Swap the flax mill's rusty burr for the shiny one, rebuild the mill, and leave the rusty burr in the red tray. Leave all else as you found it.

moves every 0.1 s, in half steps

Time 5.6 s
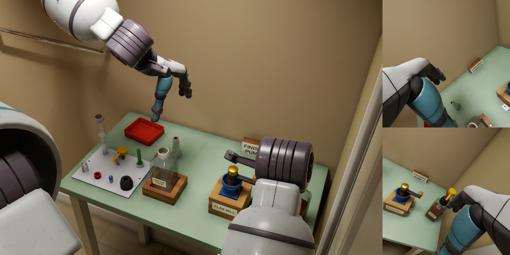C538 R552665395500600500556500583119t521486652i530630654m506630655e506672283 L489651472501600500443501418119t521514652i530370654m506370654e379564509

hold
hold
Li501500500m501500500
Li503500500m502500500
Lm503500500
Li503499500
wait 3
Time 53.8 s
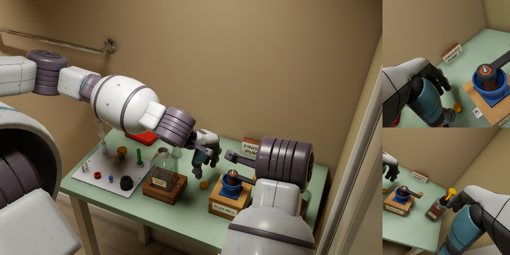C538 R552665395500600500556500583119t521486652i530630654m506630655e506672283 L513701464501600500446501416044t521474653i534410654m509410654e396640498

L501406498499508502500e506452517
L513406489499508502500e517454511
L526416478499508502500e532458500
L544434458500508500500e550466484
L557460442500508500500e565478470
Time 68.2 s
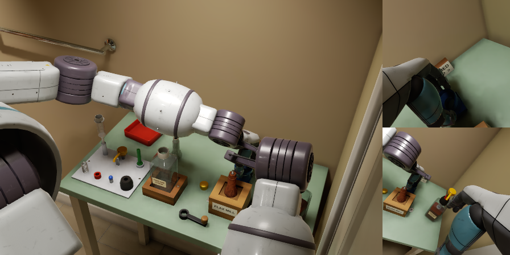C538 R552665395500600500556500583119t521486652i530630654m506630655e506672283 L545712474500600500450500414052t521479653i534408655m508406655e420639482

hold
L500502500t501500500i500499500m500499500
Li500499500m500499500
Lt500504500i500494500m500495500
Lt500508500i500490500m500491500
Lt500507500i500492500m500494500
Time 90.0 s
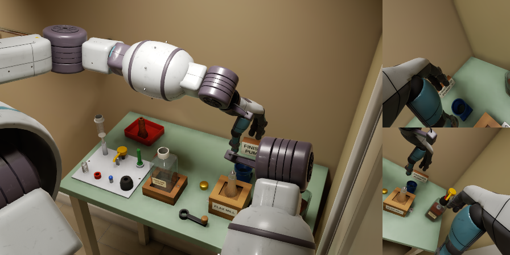C538 R552665395500600500556500583119t521486652i530630654m506630655e506672283 L543682470500600499433499426075t521490653i534394655m509394654e416621492

L517580539503472499500e522540473
L508590518503476499500e521548470
L503584504503480499500e515544472
L499566497503484499500
L497548496503490499500
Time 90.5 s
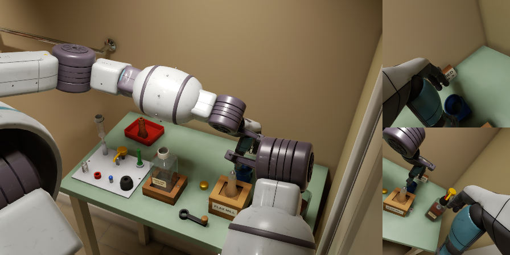C538 R552665395500600500556500583119t521486652i530630654m506630655e506672283 L545702473500600500448500414076t521490653i534394655m509394654e420631485

L499522497501494498500
L501506498
L500502500500500500500
hold
L500504500t500497500i499501500m500502500
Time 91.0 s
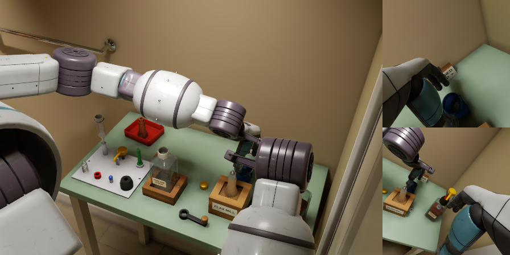C538 R552665395500600500556500583119t521486652i530630654m506630655e506672283 L545704473500600500450500414076t521490653i534394655m509394654e421633484

L499518502t500498500i499499500m501500500
L499534502t500492500i499503500m500503500
L501540503t500498500i500501500m500501500
L501534503i500504500m500503500
L500522500t500494500m500504500e497520494
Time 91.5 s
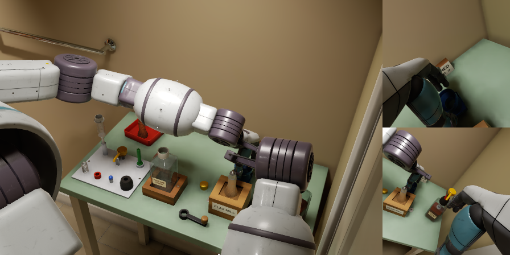C538 R552665395500600500556500583119t521486652i530630654m506630655e506672283 L545712474500600500450500414068t521485653i533397655m509397654e421638482

L498510499t500501500m500502500
hold
Lt499500500i500501500m500502500
Lt500495500i500504500m500505500
Lt500491500i500508500m500509500
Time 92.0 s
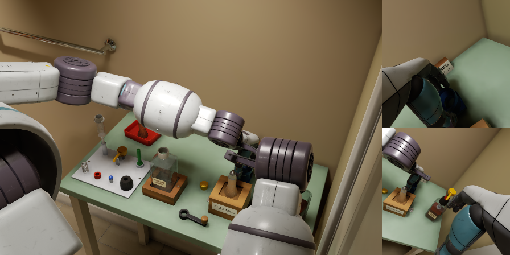C538 R552665395500600500556500583119t521486652i530630654m506630655e506672283 L545713473500600500450500414060t521482653i533400655m509402655e420639482

Lt500490500i500510500m500510500
Lt500497500i500505500m500499500
Lt500501500i500501500m500501500
Lt501491499i500504499m500505498
Lt501481496i499509498m500511497
Lt502474495i499513498m500513497
hold
Lt502474495i499513498m499514497
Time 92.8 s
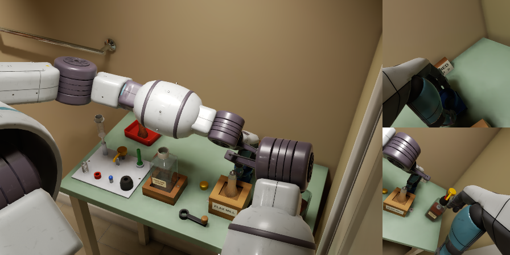C538 R552665395500600500556500583119t521486652i530630654m506630655e506672283 L545713473500600500450500414050t522477653i534407655m509406654e420639482

hold
hold
L500478500
L500454500
L502426501
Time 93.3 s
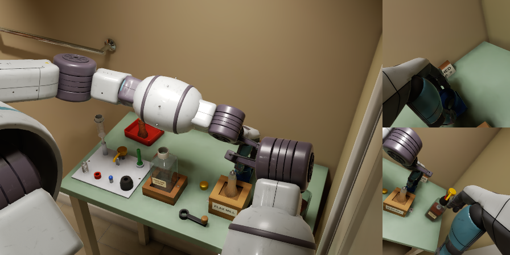C538 R552665395500600500556500583119t521486652i530630654m506630655e506672283 L545706474500600500450500414050t522477653i534407655m508406655e420638483

L500410500e501454519
L500396500e502444522
L501392498500502500500e501444519
L495396488e503450515
L490400476499502502500e502452513
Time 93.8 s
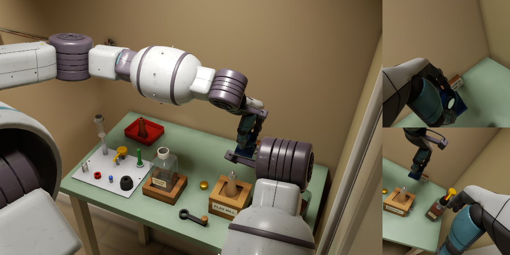C538 R552665395500600500556500583119t521486652i530630654m506630655e506672283 L544678472501600500449501414050t522477653i534407655m508406655e420624488

L478422449e502466508
L468444425e503480504
L461474410e506498497
L461492405501502503500e509506491
L467514415e509516489
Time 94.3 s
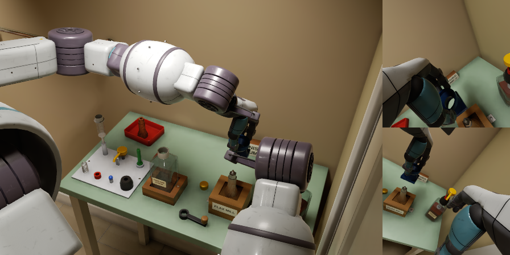C538 R552665395500600500556500583119t521486652i530630654m506630655e506672283 L535669451501600500447500415050t522477653i534407655m508406655e421620489

L474532435499502502500e507524488
L486556463t500474494e501532489
L496570486e497536489
L499576497e494538490
L498574499e493536492
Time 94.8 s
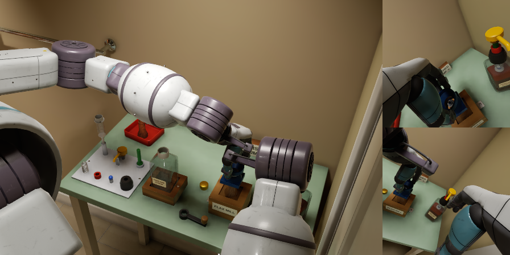C538 R552665395500600500556500583119t521486652i530630654m506630655e506672283 L532686444500600500447500415050t521477653i534407655m508406655e421629486

L498562499e495530493
L500544500e496522495
L500522500
L498510499
hold
hold
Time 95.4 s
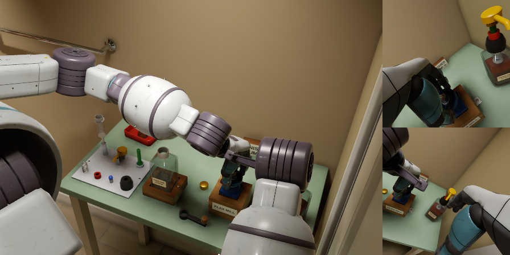C538 R552665395500600500556500583119t521486652i530630654m506630655e506672283 L532694444500600500447500415050t521477653i534407655m508406655e420634484

hold
hold
L499500502503500495500
L498502504504502489500
L497506501
L497506501
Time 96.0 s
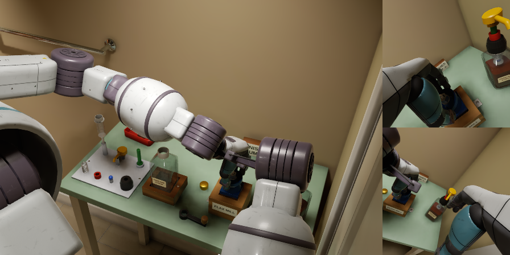C538 R552665395500600500556500583119t521486652i530630654m506630655e506672283 L532695444505600501446504416050t521477653i534407655m508406655e418635485

L498504499
L496502498t502474494m501513496
L495500497
hold
L500502500500500504500
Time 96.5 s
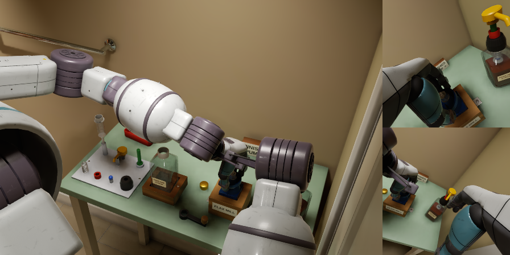C538 R552665395500600500556500583119t521486652i530630654m506630655e506672283 L531695444505600501447504416050t521477653i534407655m510406655e418636486

L502504501498500508500
L506506501495500509500
L506508501496500507500
L506506501
L504504500499500502500
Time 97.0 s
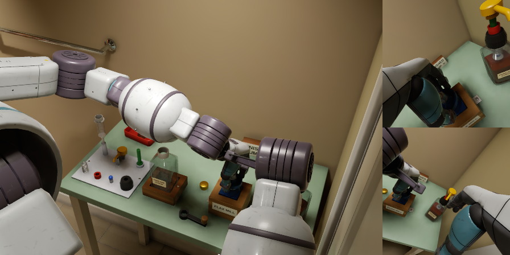C538 R552665395500600500556500583119t521486652i530630654m506630655e506672283 L532697445499600499447499415050t521477653i534407655m510406655e420636484

hold
hold
hold
Lt503474495i498513498
Lt502481496i498510498m499510497
Lt501493499i499503499m500504499
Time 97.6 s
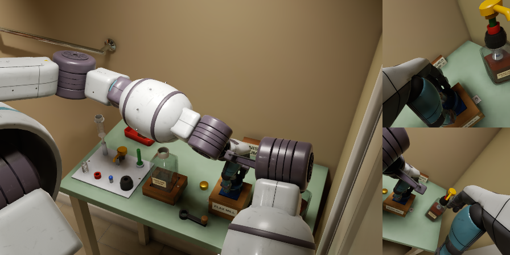C538 R552665395500600500556500583119t521486652i530630654m506630655e506672283 L532697445498600499447498415050t522477653i534407655m509406654e420636484

Lt499500500i501500500m500499500
Lt499500500i501499500
Lt499500500i500499500m500499500
Li500499500m500499500
Lt500502500i500497500m500497500
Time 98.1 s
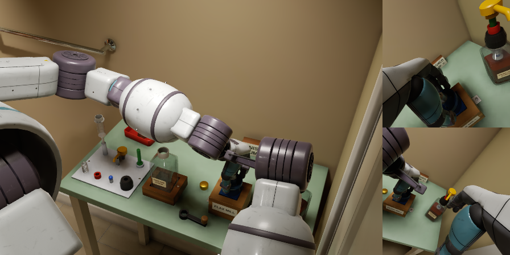C538 R552665395500600500556500583119t521486652i530630654m506630655e506672283 L532697445499600499447498415055t521480653i534405655m509404654e420636484

Lt501507500i500494500m500493500
Lt501509500i500493500m500492500
Lt500506500m500496500
Lt500502500
Lt500499500m500501500
L500498500t500501500i499498500m500499500
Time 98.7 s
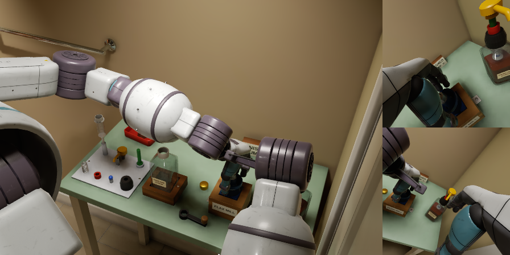C538 R552665395500600500556500583119t521486652i530630654m506630655e506672283 L532697445498600499447498415069t521487653i534398655m509397654e420636484

L500482500t500503500i499496500m500497500
L500462500t500498500i500502500m500502500e503476506
L500438500t500493500i500507500m500506500e506462510
L496422500500502500500t500489500i500511500m500510500e504458514
L474428493500504500500t500489500i500511500m500511500
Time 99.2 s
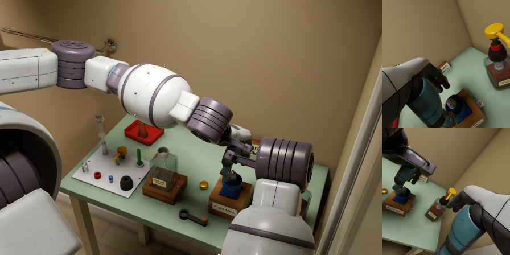C538 R552665395500600500556500583119t521486652i530630654m506630655e506672283 L532683444499600499446499416056t522480653i534404655m509403655e421629486

L449442485500506500500t500497500i500501500m500502500
L424470481500506500500t500490499i500505500m500505499
L410490477500504500500t500501500i500502500m500502500e454502534
L403504474499504502500t500498500m500504500e450508532
L407510474499506502500t500494499i500504499m500504499e451512527
